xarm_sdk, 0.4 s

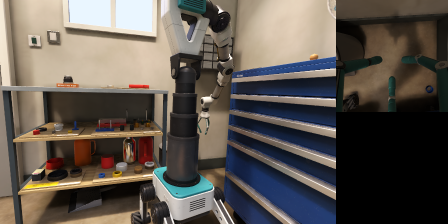R 504 -533 476, 13 -11 -99, -70 -71 -1, 46, tips 0 -30 200, 25 15 200, -26 15 200. Base. Camera -721 435 849, 89 -43 -13, -43 -90 3
arm.set_servo_cartesian([504.5, -532.8, 475.7, -179.2, -9.8, -44.6])
arm.set_gripper_position(226)
arm.move_thumb(0.0, -29.8, 199.7)
arm.move_index(25.3, 14.7, 199.7)
arm.move_middle(-25.7, 15.1, 199.6)
base.move(0.0, 0.0, 0.0)

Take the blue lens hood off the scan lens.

arm.set_servo_cartesian([503.4, -533.3, 433.1, -179.2, -9.9, -44.6])
arm.set_gripper_position(228)
arm.move_thumb(0.0, -29.7, 199.7)
arm.move_index(25.5, 15.0, 199.8)
arm.move_middle(-26.3, 15.1, 199.9)
